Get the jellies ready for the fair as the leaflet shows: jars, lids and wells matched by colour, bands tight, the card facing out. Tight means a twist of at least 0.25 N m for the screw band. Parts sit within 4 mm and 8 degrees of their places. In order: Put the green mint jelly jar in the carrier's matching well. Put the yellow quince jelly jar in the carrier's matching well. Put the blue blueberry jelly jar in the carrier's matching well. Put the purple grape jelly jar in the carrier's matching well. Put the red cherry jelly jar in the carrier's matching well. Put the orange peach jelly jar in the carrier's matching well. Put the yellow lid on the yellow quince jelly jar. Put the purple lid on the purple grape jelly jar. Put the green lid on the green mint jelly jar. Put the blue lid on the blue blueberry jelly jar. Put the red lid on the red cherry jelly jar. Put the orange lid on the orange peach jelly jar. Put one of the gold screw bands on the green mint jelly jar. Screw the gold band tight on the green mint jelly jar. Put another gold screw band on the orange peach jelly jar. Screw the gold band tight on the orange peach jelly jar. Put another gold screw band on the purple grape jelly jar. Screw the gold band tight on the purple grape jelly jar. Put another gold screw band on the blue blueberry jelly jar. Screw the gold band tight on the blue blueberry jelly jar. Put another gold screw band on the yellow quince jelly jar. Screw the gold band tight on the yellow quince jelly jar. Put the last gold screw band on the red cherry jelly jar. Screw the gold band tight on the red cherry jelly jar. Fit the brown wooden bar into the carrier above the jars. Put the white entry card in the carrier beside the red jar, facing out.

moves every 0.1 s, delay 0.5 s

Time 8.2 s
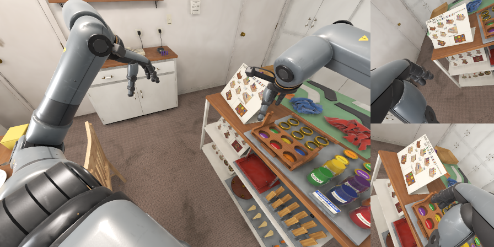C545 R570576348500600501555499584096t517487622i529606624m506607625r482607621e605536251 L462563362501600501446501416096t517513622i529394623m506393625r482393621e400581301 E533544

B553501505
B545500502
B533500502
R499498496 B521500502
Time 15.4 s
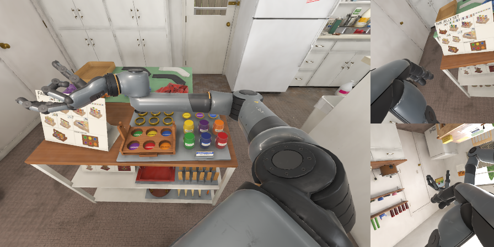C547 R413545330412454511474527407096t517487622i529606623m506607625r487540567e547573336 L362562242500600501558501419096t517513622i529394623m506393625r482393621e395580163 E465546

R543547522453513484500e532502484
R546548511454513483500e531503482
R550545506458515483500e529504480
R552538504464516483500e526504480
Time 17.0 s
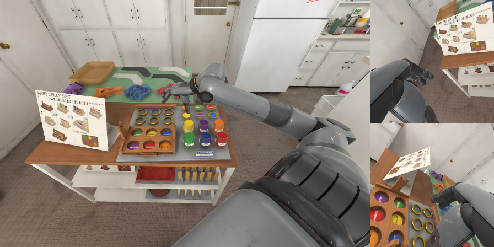C547 R491598369485598514411480542096t517487622i529606623m506607625r487540567e595577309 L362562242500600501558501419096t517513622i529394623m506393625r482393621e395580163 E465546

R508501498498503498500
R504501499499501499500
hold
R500499501
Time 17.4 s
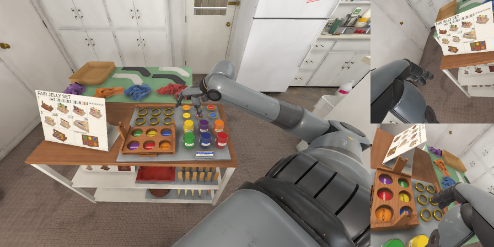C547 R504601366497600503419496559096t517487622i529606623m506607625r487540567e599576305 L362562242500600501558501419096t517513622i529394623m506393625r482393621e395580163 E465546

hold
hold
R500500500
R500502500t500504501i500497501m500496500
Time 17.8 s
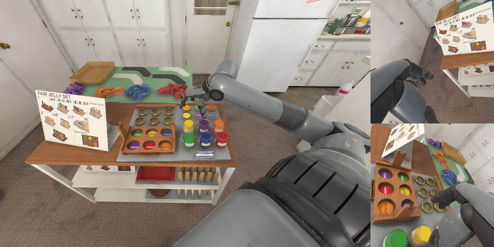C547 R507602366499600500422500562096t517487622i529606623m506607625r487540567e600576303 L362562242500600501558501419096t517513622i529394623m506393625r482393621e395580163 E465546

R500508500t500509502i499491501m500490500
R500517500t500510501i499489501m500488500
R500527499i500495500m500495500
R501534499t500505500i500496500m500496500
R501537500500500499500t500505501m500497500
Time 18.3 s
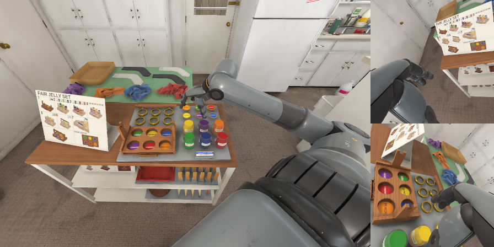C547 R507601366500600500422500562096t517487622i529606623m506607625r487540567e600576303 L362562242500600501558501419096t517513622i529394623m506393625r482393621e395580163 E465546

R500534500t500501500i500499500m500499500
R500526500i500499500m500499500
R500517499
R500508499
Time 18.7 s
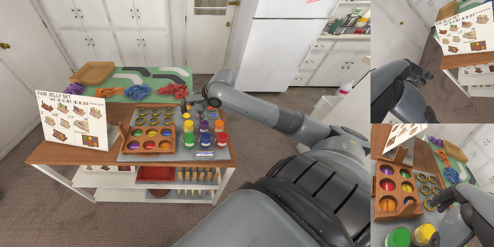C547 R507610366500600500422500562082t517498623i528596625m506596625r487540567e600578302 L362562242500600501558501419096t517513622i529394623m506393625r482393621e395580163 E465546

hold
R500500500
hold
R500502500
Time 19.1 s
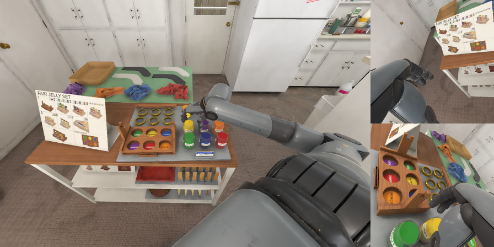C547 R507623366500600500422501562078t517500624i528593625m506594625r487540567e600582300 L362562242500600501558501419096t517513622i529394623m506393625r482393621e395580163 E465546

R499508501
R497517501
R495527502
R494535503501501500500
R494537503
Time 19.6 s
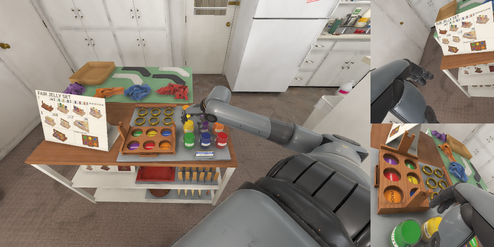C547 R507625366500600500422500562078t517500623i528593625m506594625r487540567e600583299 L362562242500600501558501419096t517513622i529394623m506393625r482393621e395580163 E465546

R495536502
R498527501
R500517499
R500508499
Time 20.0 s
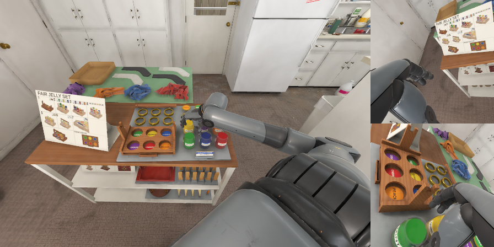C547 R506634367501600500422501563078t517500623i528593625m506594625r487540567e598586299 L362562242500600501558501419096t517513622i529394623m506393625r482393621e395580163 E465546

hold
hold
Rt500502500i500499500m500499500
Rt500506500i500495500m500495500
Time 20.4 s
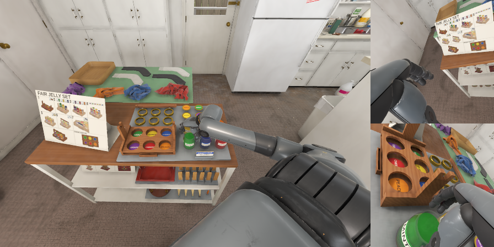C547 R504648367501600500422500563078t517500623i528593625m506594625r487540567e594593298 L362562242500600501558501419096t517513622i529394623m506393625r482393621e395580163 E465546

hold
Rt500506500i500495500m500495500
Rt500505500i500495500m500495500
Rt500505500i500495500m500495500
Rt500505500i500495500m500495500
Rt500505500i500495500m500495500
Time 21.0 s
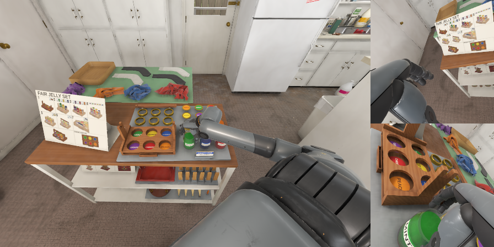C547 R504649367500600500422500563074t517502623i528591625m506592625r487540567e594594297 L362562242500600501558501419096t517513622i529394623m506393625r482393621e395580163 E465546

Rt500499500i500495500m500495500
Ri500500499m500495500
Rt500506500i500498500m500498500
Rt501516499i500495500m500496499r500500497
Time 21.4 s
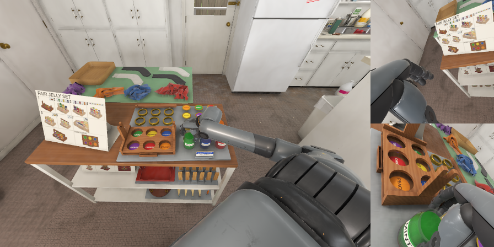C547 R504649367500600500422500563060t517508623i527584625m506585625r487540567e594594298 L362562242500600501558501419096t517513622i529394623m506393625r482393621e395580163 E465546

Rt501524497i499490499m500492498
R500499500i499490499m500491498r500500497
R500497500t502523497i499488499m500489498r500500497
R500489501t502522497r500500497
R500478501r500500497
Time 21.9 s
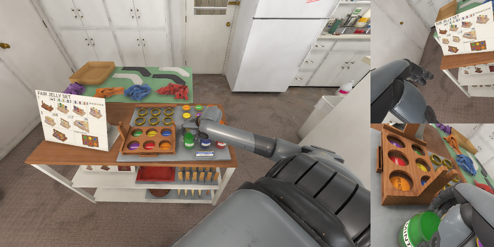C547 R504649367500600500422500563055t517510624i527581625m506581625r487540567e594594297 L362562242500600501558501419096t517513622i529394623m506393625r482393621e395580163 E465546

R500462500500501500500r500500497
R500450499500504500500
R498445500500505500500r500501498
R496443501500506500500
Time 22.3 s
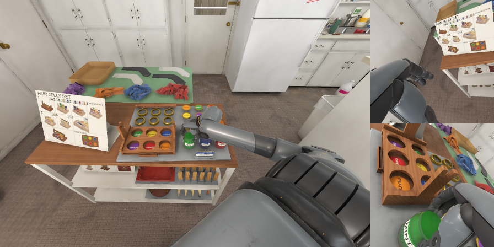C547 R504648367501600500422500563053t517512624i527581625m506581625r487540562e594594297 L362562242500600501558501419096t517513622i529394623m506393625r482393621e395580163 E465546

R489445503500507500500
R480448505500507500500m500489497r500501499
R468458508500506500500
R457468510500506500500
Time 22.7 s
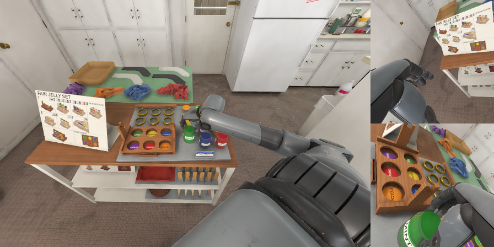C547 R504631367500600500425500566053t517512624i527581625m506581625r487540559e596588299 L362562242500600501558501419096t517513622i529394623m506393625r482393621e395580163 E465546

R450480511500506500500
R446489512500506501500
R446495512501507501500
R445497511501507501500
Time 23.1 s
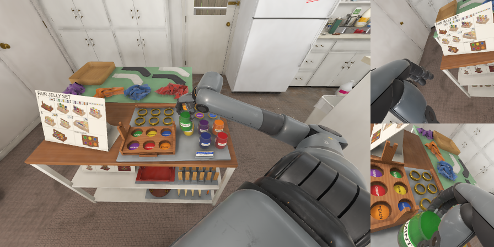C547 R498609369500600500432500573053t517512624i527581625m506581625r487542558e594583307 L362562242500600501558501419096t517513622i529394623m506393625r482393621e395580163 E465546

R445500511501506501500
R446502511501506500500
R446506511501506500500
R447511511501506501500
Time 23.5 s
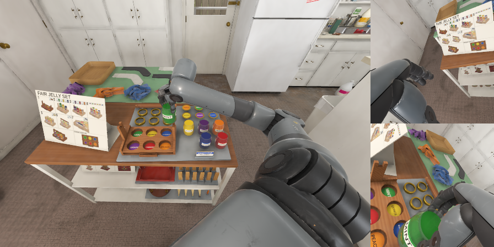C547 R476602374500600499439501579053t517512624i527581625m506581625r487542557e576582323 L362562242500600501558501419096t517513622i529394623m506393625r482393621e395580162 E465546

R451519510501506501500
R455526509501506501500
R463535507501506501500
R473543505501506501500
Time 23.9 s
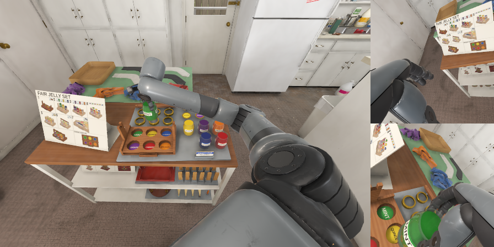C547 R453603379501600500448501585053t517512624i527581625m506581625r487542557e551584331 L362562242500600501558501419096t517513622i529394623m506393625r482393621e395580163 E465546

R485541503501506501500
R493533501501504501500
R499520500
R501508499500501501500
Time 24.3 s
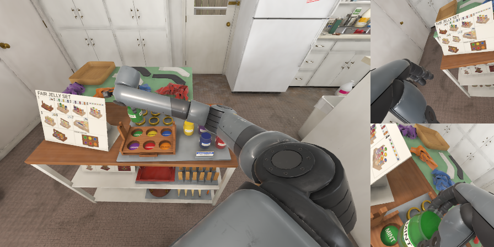C547 R432612383501600500456501590053t517512624i527581625m506581625r487542557e529583331 L362562242500600501558501419096t517513622i529394623m506393625r482393621e395580163 E465546

hold
R500498499
hold
hold
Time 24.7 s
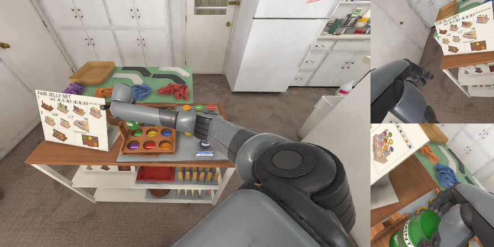C547 R426628385500600500463500593053t517512624i527581625m506581625r487542557e519587327 L362562242500600501558501419096t517513622i529394623m506393625r482393621e395580162 E465546

R501507500500500499500e500499501
R501517499
R500522499501500499500
R500523499t503522497r500501499
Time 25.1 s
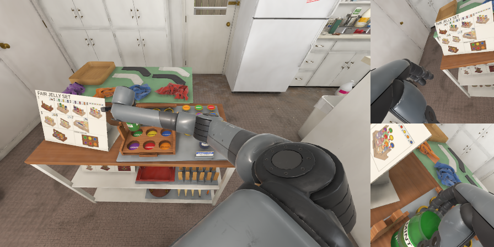C547 R425629385500600500464500593053t517512624i527581625m506581625r487542557e519588326 L362562242500600501558501419096t517513622i529394623m506393625r482393621e395580163 E465546

R500519499500500499500
R500516499
R500514500
R501513499
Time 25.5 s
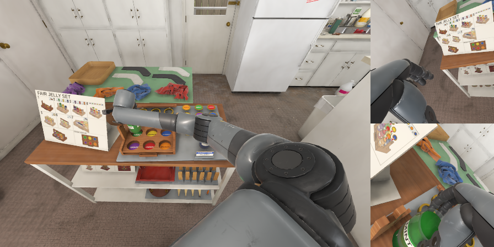C547 R426634385501600500464500593053t517512624i527581625m506581625r487542557e519588326 L362562242500600501558501419096t517513622i529394623m506393625r482393621e395580163 E465546

R501507499
hold
hold
hold
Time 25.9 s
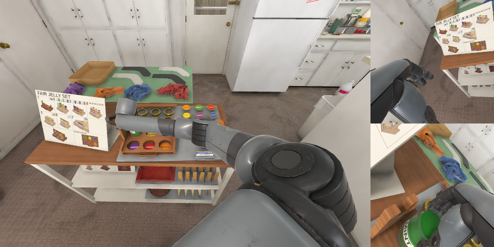C547 R426643385502600500464500593053t518512624i527581625m506580625r486543556e517591324 L362562242500600501558501419096t517513622i529394623m506393625r482393621e395580163 E465546

R500501500t501517498i499491499m500492498
Rt500506500i500497500m500497500
Rt500499500i500501500m500501500
R500500500t500499500i500501500m500501500
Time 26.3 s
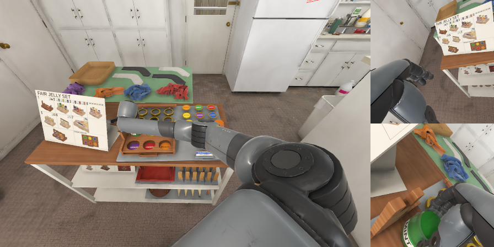C547 R426646385502600501464500593053t518512624i527581625m506580625r486543556e516592323 L362562242500600501558501419096t517513622i529394623m506393625r482393621e395580163 E465546

Rt500498500i500502500m500502500
Rt500498500i500502500m500502500
Rt500495500i501506500m500506500r500499502
Rt500491500i501510500m500511500r500499505
Rm500509500r500499505
Rr500499505
Rr500499505
Rr500499504
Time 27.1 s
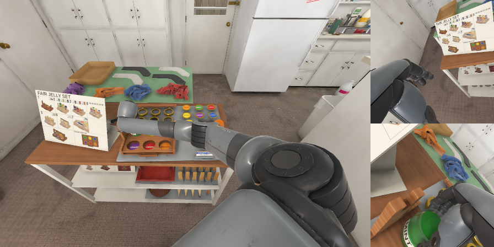C547 R425646385502600501464500593059t517508624i527584625m506584625r486543556e516592323 L362562242500600501558501419096t517513622i529394623m506393625r482393621e395580163 E465546

R500497500r500499503
R502488500
R505478500
R514468502
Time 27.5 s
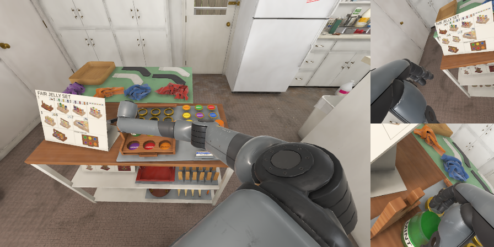C547 R425646385502600501464500593077t517500624i528593625m506593625r487541563e516592323 L362562242500600501558501419096t517513622i529394623m506393625r482393621e395580163 E465546

R525462503e529493513
R538465504t499500500e540494513
R547474504e546498508
R551483505499500500500e548499504
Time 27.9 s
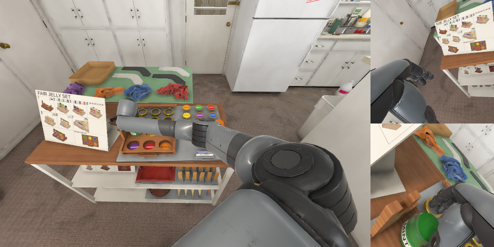C547 R426643385502600501464500593078t517500624i528593625m506593625r487540566e517592323 L362562242500600501558501419096t517513622i529394623m506393625r482393621e395580163 E465546

R553490505
R554494505499500500500
R555497505
R556500505
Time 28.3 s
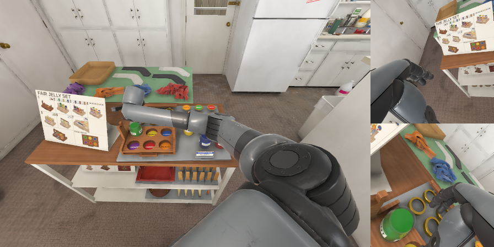C547 R439628386501600501463499593078t517500624i528593625m506593625r487540566e529589328 L362562242500600501558501419096t517513622i529394623m506393625r482393621e395580163 E465546

R555502505
R554505505e545488486
R554508505
R552512505
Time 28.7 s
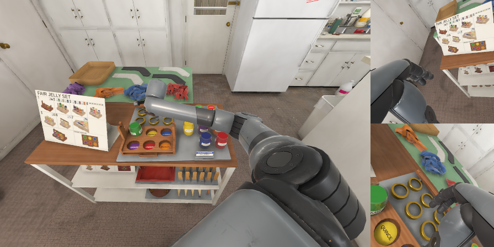C547 R462624388501600501463500593078t516500624i528593625m506593625r487540566e550589329 L362562242500600501558501419096t517513622i529394623m506393625r482393621e395580163 E465546

R546517504499501501500
R533521503
R518521501500500500500
R507513501
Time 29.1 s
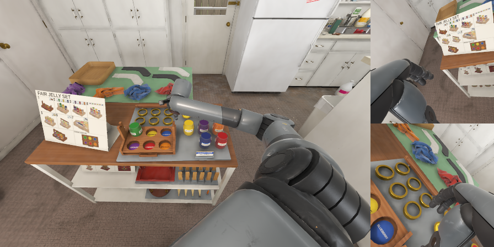C547 R486625391501600501463500593078t516500624i528593625m506593625r487540566e571586323 L362562242500600501558501419096t517513622i529394623m506393625r482393621e395580163 E465546

hold
hold
R500500499
hold
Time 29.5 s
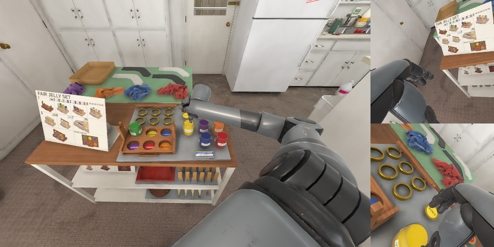C547 R502633392500600500464500593078t516500624i528593625m506593625r487540566e585583316 L361562242500600501558501419096t517513622i529394623m506393625r482393621e395580163 E465546

hold
R500507500
R500514501
R501522501
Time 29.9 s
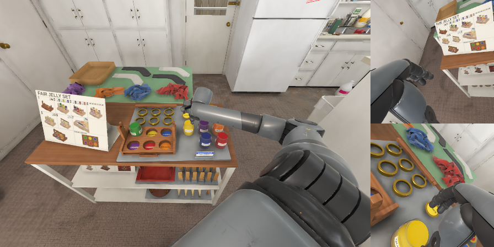C547 R504635392500600500463500593078t516500624i528593625m506593625r487540566e586584315 L362562242500600501558501419096t517513622i529394623m506393625r482393621e395580163 E465546

R501526500
R501524499
R500517500
R500508500
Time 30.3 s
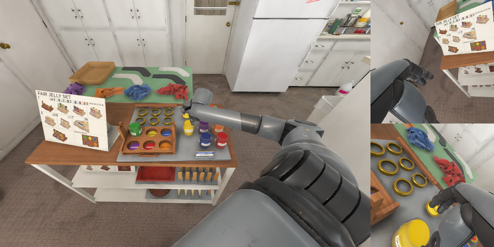C547 R503637392500600500463500593078t516500624i528593625m506593625r487540566e586584315 L362562242500600501558501419096t517513622i529394623m506393625r482393621e395580163 E465546

R500502500
R500500500
hold
Rt500502500i500498500m500498500
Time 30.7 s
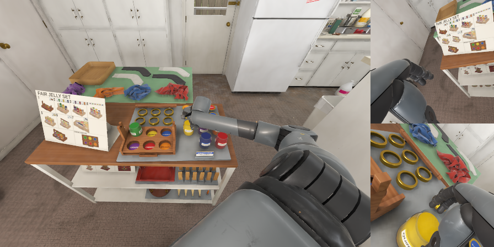C547 R504647393500600500463500593078t516500624i528593625m506593625r487540566e584589313 L362562242500600501558501419096t517513622i529394623m506393625r482393621e395580163 E465546

Rt500504500i500496500m500495500
Rt500504500i500496500
Rt500504500i500496500m500495500
Rt500504500i500496500m500495500
Rt500504500i500496500m500495500
Rt500504500i500496500m500495500
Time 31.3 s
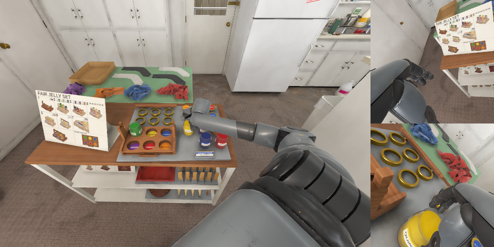C547 R504649393500600500463500593076t516501624i528592625m506592625r487540566e583590313 L362562242500600501558501419096t517513622i529394623m506393625r482393621e395580163 E465546

Rt500504500i500496500m500495500
Rt500504500i500496500m500495500
Rt500504500i500495500m500500499
Rt500499500i500495500
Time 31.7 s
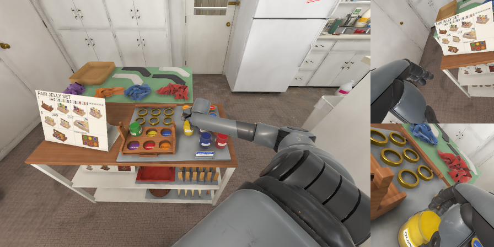C547 R504649393500600500463500593064t517506624i527587625m506586625r487540566e583590313 L362562242500600501558501419096t517513622i529394623m506393625r482393621e395580163 E465546

Rt500503500i500499500m500497500
Rt501512499i500496499m500492499r500500498
Rt501520498i499492499m500489498r500500497
Rt501522497i499490499m500489498r500500497
R500498500t501522497i499488499m500488498r500500497
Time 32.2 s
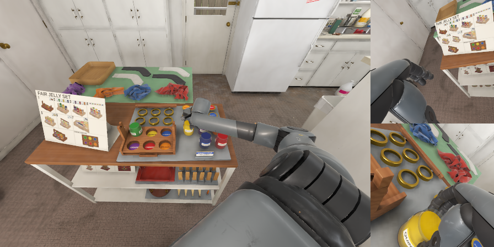C547 R504649393500600500463500593056t517509624i527581625m506583624r487540566e583590313 L362562242500600501558501419096t517513622i529394623m506393625r482393621e395580163 E465546

R500495500r500500497
R500486500m500487497r500500497
R499474500t502522497i499489499m500488497r500500497
R497460500e505482508
R495449500r500501498e505476511
R492444499
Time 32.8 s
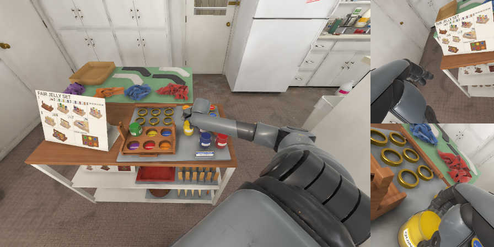C547 R504649393500600500463500593053t517512624i527581625m506581625r487540563e583590313 L362562242500600501558501419096t517513622i529394623m506393625r482393621e395580163 E465546

R487445499499501500500
R480448498r500501499
R473452497
R463459495
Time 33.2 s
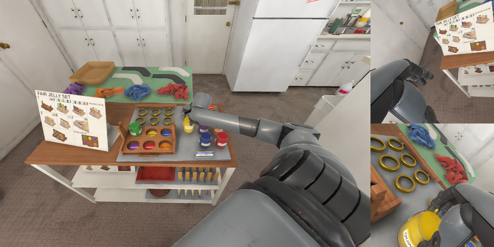C547 R503639392500600500463500593053t516511624i527580625m506580625r487540559e585585314 L362562242500600501558501419096t517513622i529394623m506393625r482393621e395580162 E465546

R456469494r500501499
R450481494
R447491494
R447502493
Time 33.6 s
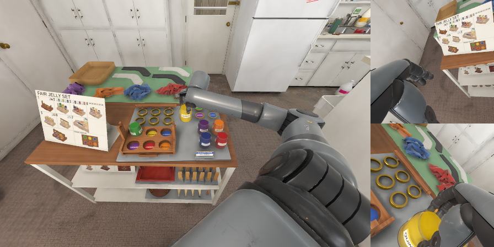C547 R498616392500600500464500593053t516511624i527580625m506580625r487541558e583577320 L362562242500600501558501419096t517513622i529394623m506393625r482393621e395580163 E465546

R448510493
R454521493
R460531493
R471541495e479513496
